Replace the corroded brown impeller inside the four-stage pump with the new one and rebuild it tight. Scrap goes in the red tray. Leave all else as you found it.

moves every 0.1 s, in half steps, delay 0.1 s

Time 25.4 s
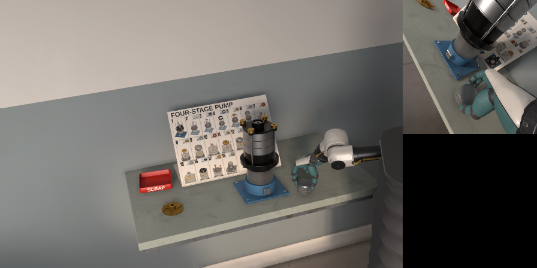C525 R582708573500600500431500572046t516516624i524578625m506576625r490543556l478541551e668642520

R498508500
hold
hold
hold
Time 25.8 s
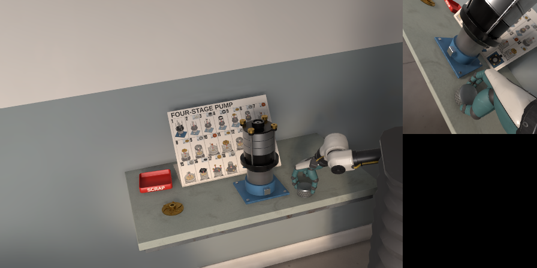C525 R581710573499600500431500572046t516516624i524578625m506576625r490543556l478541551e668642520

Rt502528493i498485497m500486496
Rt500501500i500499500m500499500
Rt500498500i500502500m500502500
Rt500497500i500505500m500504500
Rt500490499i500511500m500510500r500499502l500499501
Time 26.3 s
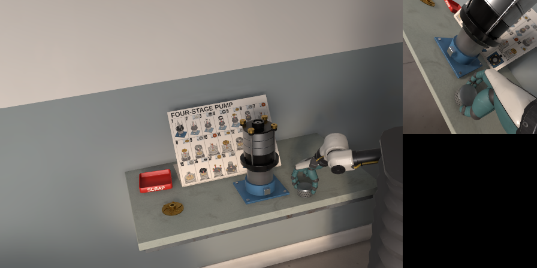C525 R581710573499600500431500572052t515512624i524580626m506578626r490543556l478541551e668642520

Rt500485499i500516500m500516500r500500504l500499504
Rt500491500i500509500m500510500r500499504l500499503
Rt500498500i500501499m501504499l501499505
R498488498r500497504l501499504
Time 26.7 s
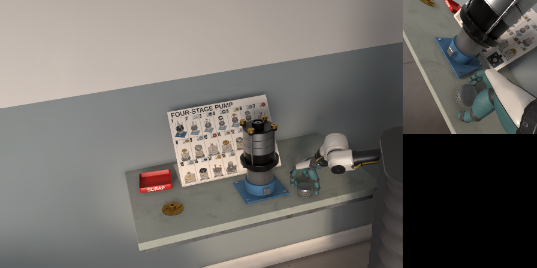C525 R581710573499600500431500572075t515501624i524592626m506591626r490542560l478540555e668642520

R498472498t500503500i500498500r500498504l501499504
R498458498r500499504
R500454500r500500502
R500462498r500500502l500500501
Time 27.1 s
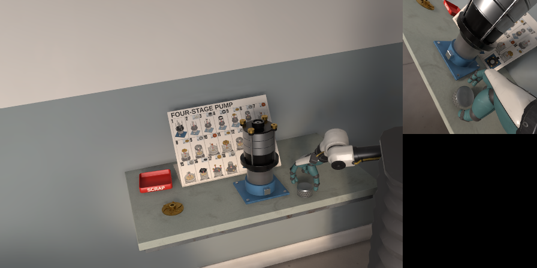C525 R581703573499600500431499572072t515503624i524590625m507590625r490540565l479539559e670641521

hold
R498492498500500498500
hold
hold
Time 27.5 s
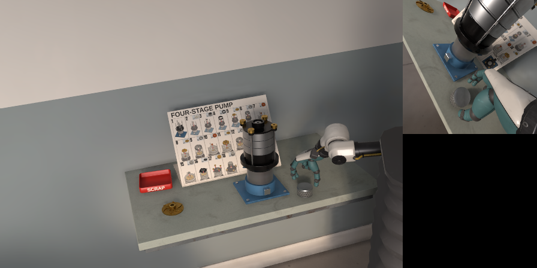C525 R582701573500600500431500572071t515504624i524590626m507590625r490540566l478539560e671641522

R498480500t500507500i500495500m500494500
R498458500t500513500i500489500m500488500
R498424500t500513500i500489500m500488500
R498402498t500512500i500488500m500488500
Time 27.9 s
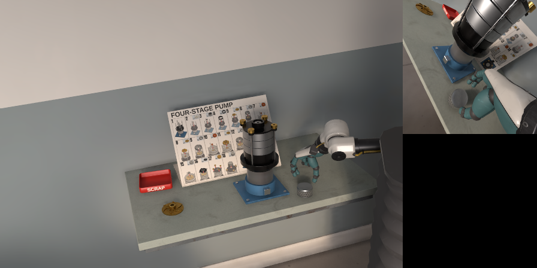C525 R581694573500600500431500572051t515514624i524581626m507580625r490540566l478539560e672640525

R498380500t500510500i500489500m500490500
R498370498t500509499i499494499m500495499r500500499l501500499
R498368498t500501500i500496500m500497500r500500501l501500500
R498368498t500501500i500498500r500500501
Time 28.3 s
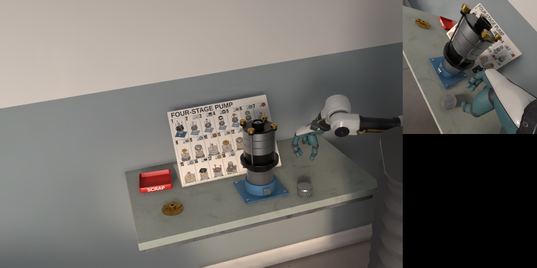C525 R582670573500600500431500573032t515524624i523571625m507572624r490540566l479539559e676633538

R494366501500504500500t501517496i499489498m499490498r500501499l500500499
R487372504500508500500t500501500i500499500m500499500r500501500l499500500
R474400509500518500500t501512497i499494498m500494498r500500498l500500499
R461430513500528498500t499491502i501505501m500504502r500500501l500500501
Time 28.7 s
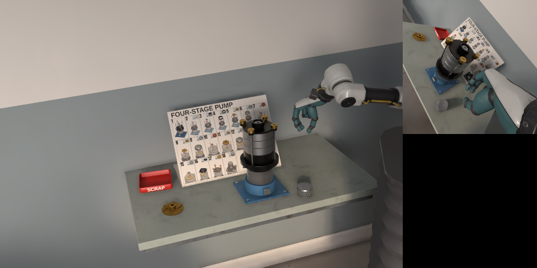C525 R580646575499600501435499576021t516530623i523566625m506567624r490541565l478539559e674621556

R453452511498534500500
R447458512500538500500r500500501
R437472520500548498500
R426484524500558498500
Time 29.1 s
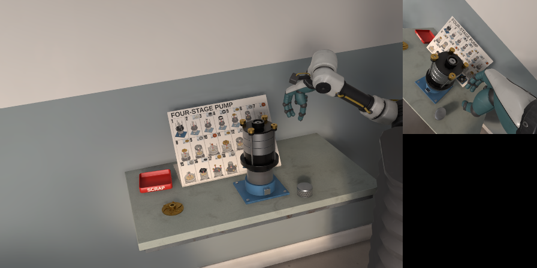C525 R570638578499600500457500591030t515524624i524569625m506570626r490540566l478539560e643637540

R415492528500566498500
R408496531500572498500
R406498533500574498500
R410498532502572500500
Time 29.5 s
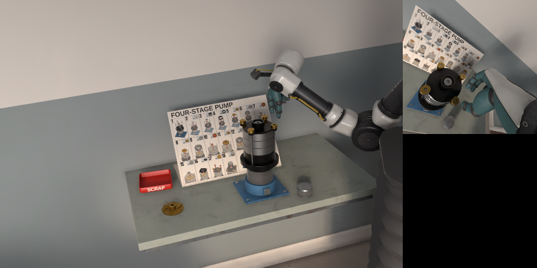C525 R553637585500600499503501600031t515524624i524569625m506570626r490540566l478539560e611633529

R419498529502564500500
R428498527502560500500
R437496522502552500500
R445496520502548500500
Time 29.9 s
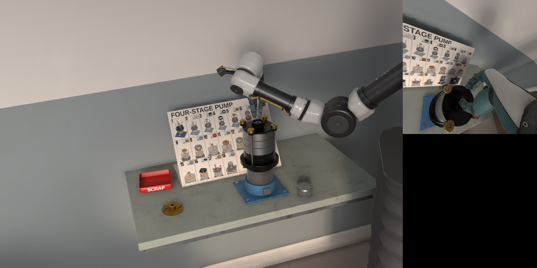C525 R538637591500600500543500590031t515524624i524569625m506570626r490540566l478539560e591618529

R452500517502542500500
R460506515500534500500
R474512507500522500500
R487508502500512500500
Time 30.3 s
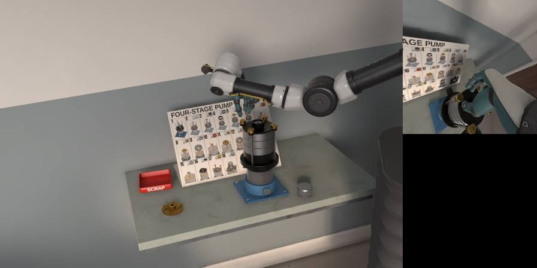C525 R530638594501600500563500577031t515524624i524569625m506570626r490540566l478539560e581602531

hold
hold
hold
hold
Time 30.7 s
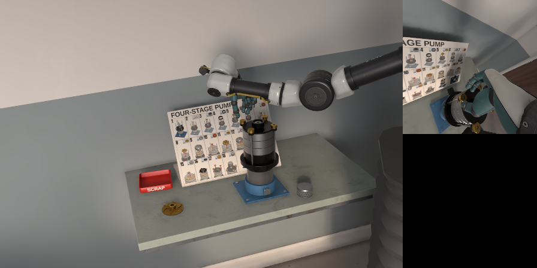C525 R529639594500600500565500576031t515524624i524569625m506570626r490540566l478539560e580601531

hold
R505496497
hold
hold
hold
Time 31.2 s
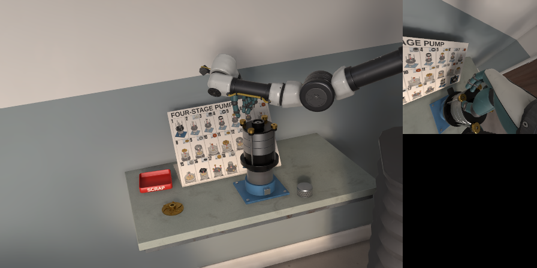C525 R529639594500600500565500576031t515524624i524569625m506570626r490540566l478539560e580601531

R503510494
R503526493
R503536493
R501530496502500502500
R500516498
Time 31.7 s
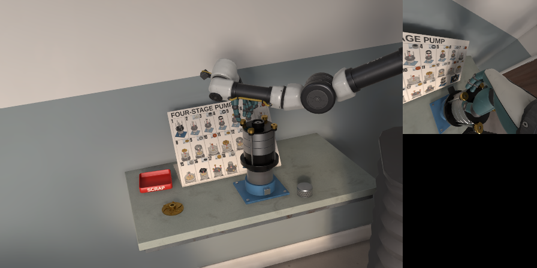C525 R530644593501600500565500576031t515524624i524569625m506570626r490540566l478539560e581603531

hold
R503496496500500500500
hold
hold
Rt500510500i500490500m500494500
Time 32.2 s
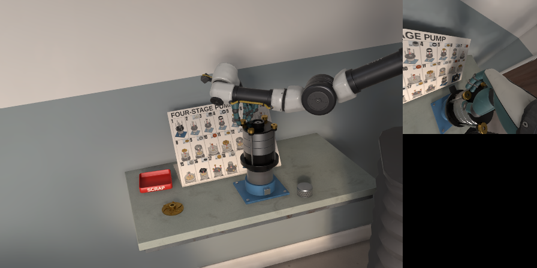C525 R530646593500600500565500576031t515524624i524569625m506570626r490540566l478539560e581604530

R502496498500502500500
Rt500505500i500495500m500494500
R502496498500498500500t500499500i500497500m500494500
R502496498500490500500t502517494i498492497m500492496r500500499l501500499
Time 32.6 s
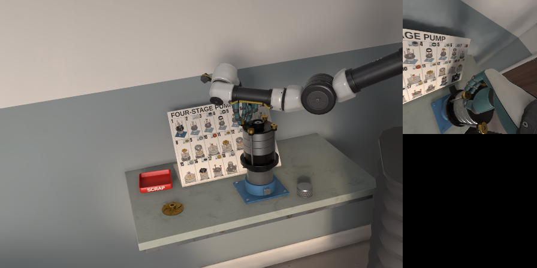C525 R530646593500600500565500576018t515529625i524562625m506563626r490540566l478539560e581604530

R503496496500480500500t504535485i497483493m499485492r500500497l501500497
R503496496500456500500t505537483i497483493m499486492
R503494496502432500500t503532486i497485494m500488494r500500497
R504494499502412500500t504534483i496482493m500486493r500500497l501500497
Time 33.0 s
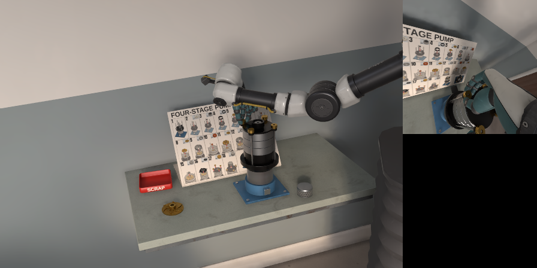C525 R529646593500600500542500591011t515533624i524560625m505560624r490540563l479539557e587613529

R504494499500400500500t505535482i496481492
R502496498500392500500t504532485i497483493m500487494r500500497
R502496500500388500500t503528488i498485494m501490495r500500497l500500498
R502496500502386502500t502525490i499486495m501491496l500500498
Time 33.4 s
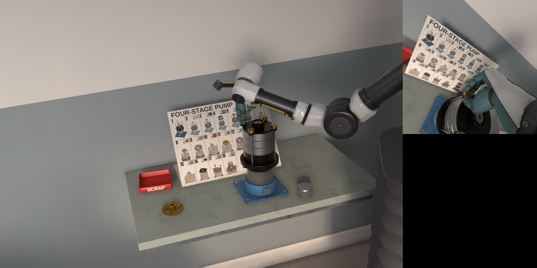C525 R530646593500600500474500596012t515534624i523561625m506560624r490540560l479539554e601626531

R502496500500388502500t502522491i499487495m500492496r500501497l500500498
R500496498500386500500t501520492i498488496m500493497l500501498
R500496498500386500500t501518493i497489496m500494497
R500496498500386502500t501518494r499501499
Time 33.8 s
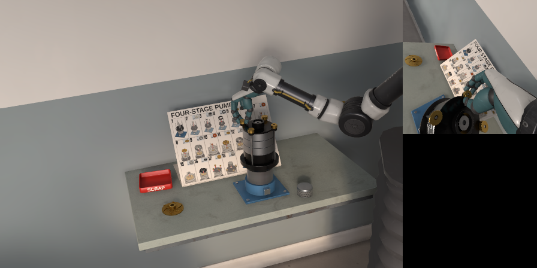C525 R530646593501600500414500552012t514533623i524560625m506561624r490541557l479540552e614627543

R500496498500388502500t502520493m500492497l500501499
R500496498498386500500t503523491i498487495m500491496r499501499
R500496498498390500500t503525490i498486495m500490496r500501499
R500496498498396502500r500502499l500501500
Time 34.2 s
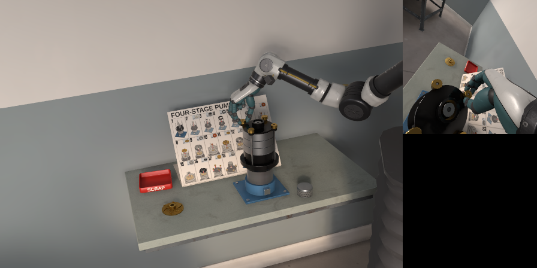C525 R530646594501600501402501479012t514533623i525560625m506561624r490542556l478541551e614617555

R501494496498412502500t503526489i497486494
R501496496500424500500t504525490i496487495
R501496496500436500500
R501494496500458500500
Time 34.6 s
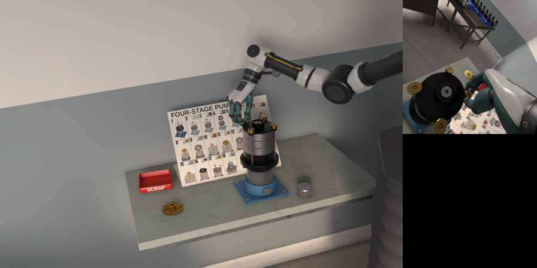C525 R530646594500600500427500432012t513533623i524559625m506561624r490543556l478542551e601604557

R501494496500480500500t504524491m500491496
hold
Rt504523491i498488495m500492496
Rt504519493i498490496m500494497
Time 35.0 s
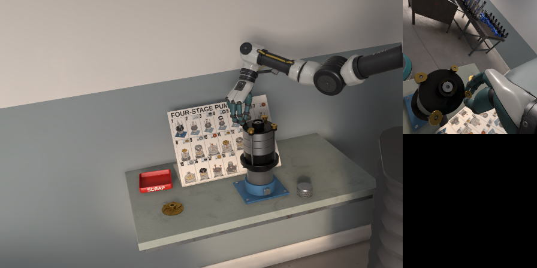C525 R530646594500600500433500425012t514533624i524560625m506561624r490543556l478542551e598600557

Rt503514495i498492497m500496498
Rt502511497i499494498m500497499
Rt501504499i500498499m500499499
Rt500499500i500501500m500501500
R503496496500504500500t500498500i500503500m500503500
R503496496500514500500t500496500i500505500m500505500
R503496496502538500500t501495500i500507500m500506500r500498503l501498502
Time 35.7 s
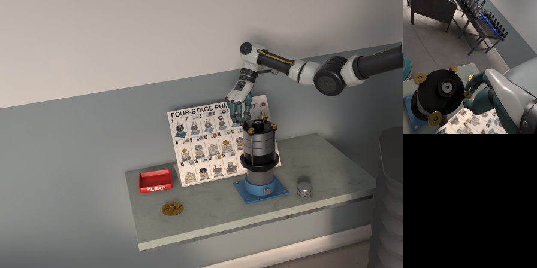C525 R529646594500600500431500428019t513529624i524563625m506564624r490543556l478542551e599601557

R505496497502560500500m500503501r500499503l500499503
R505496495500574502500i499503500m500502501r500498506l501498506
R503496496500588502500r500499503
R501498496500600500500t501500500r500500502l500499502
